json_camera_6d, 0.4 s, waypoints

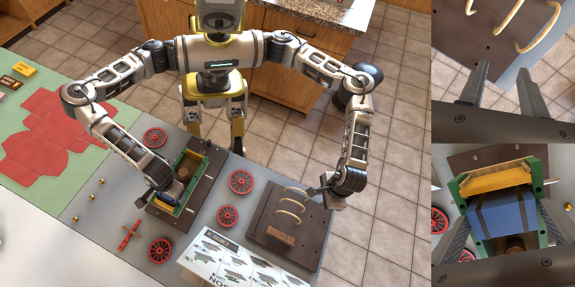R -158 172 812, -2 47 88, -89 -40 20, 86. L 360 194 824, -2 47 88, 6 -88 47, 36. Base. Camera 953, 2 -48 -88
{"right": {"position": [-0.158, 0.172, 0.812], "rotation": [-0.449, 0.784, -0.429, -0.893, -0.404, 0.198], "gripper": 0.086}, "left": {"position": [0.360, 0.194, 0.824], "rotation": [-0.998, -0.062, 0.007, 0.058, -0.880, 0.471], "gripper": 0.036}, "base": [0.000, 0.000, 0.000]}

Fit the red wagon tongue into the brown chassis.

{"right": {"position": [-0.161, 0.167, 0.797], "rotation": [-0.449, 0.781, -0.433, -0.893, -0.403, 0.199], "gripper": 0.086}, "left": {"position": [0.360, 0.194, 0.824], "rotation": [-0.998, -0.062, 0.007, 0.058, -0.880, 0.471], "gripper": 0.036}, "base": [0.000, 0.000, 0.000]}
